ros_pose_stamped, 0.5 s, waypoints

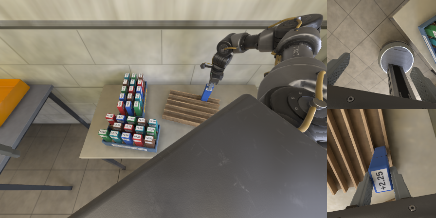R 408 -620 999, 1 0 -100, 64 -77 1, 31. L 431 329 1237, 0 0 -100, 0 -100 0, 110. Base. Head -35 57. Camera 108 -40 1620, 44 -31 -84, -57 -82 0
right_pose: {position: {x: 0.4080, y: -0.6199, z: 0.9989}, orientation: {x: 0.940, y: 0.342, z: 0.003, w: 0.002}}
right_gripper: {position: 0.0314}
left_pose: {position: {x: 0.4313, y: 0.3291, z: 1.2371}, orientation: {x: -1.000, y: 0.000, z: 0.000, w: 0.000}}
left_gripper: {position: 0.1100}
base: {forward: 0.0000, left: 0.0000, turn_left: 0.000}
head: {pan: -0.605, tilt: 1.001}

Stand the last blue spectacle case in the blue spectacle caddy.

right_pose: {position: {x: 0.4231, y: -0.5453, z: 1.0689}, orientation: {x: 0.899, y: 0.437, z: 0.000, w: 0.002}}
right_gripper: {position: 0.0256}
left_pose: {position: {x: 0.4303, y: 0.3302, z: 1.2378}, orientation: {x: -1.000, y: 0.000, z: 0.000, w: 0.000}}
